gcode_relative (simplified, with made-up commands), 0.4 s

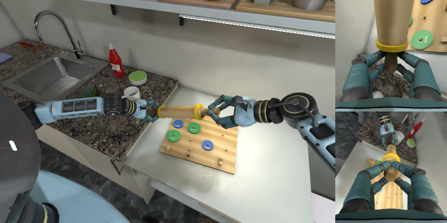R 484 -201 301, 24 80 -55, 89 4 46, 1, tips 19 -8 130, 19 9 130, -19 10 130, -19 -11 130. L 557 52 135, 60 -49 -63, -78 -19 -59, 17, tips 18 16 131, 19 -17 131, -19 -20 131, -19 18 131. Base. Camera 92 -195 705, 63 26 -74, 35 -94 -3

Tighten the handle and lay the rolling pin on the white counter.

T1 G91 G1 X-0.7 Y0.4 Z-0.6 A-14.8 B-26.8 C23.2 S27.9
T1 M100 (thumb) 0.6 -19.5 4.0
T1 M100 (index) 0.0 23.6 5.7
T1 M100 (middle) 0.0 22.5 5.6
T1 M100 (ring) 0.0 -20.4 5.0
T2 G91 G1 X0.0 Y0.0 Z0.0 A0.0 B0.0 C0.0 S1.7
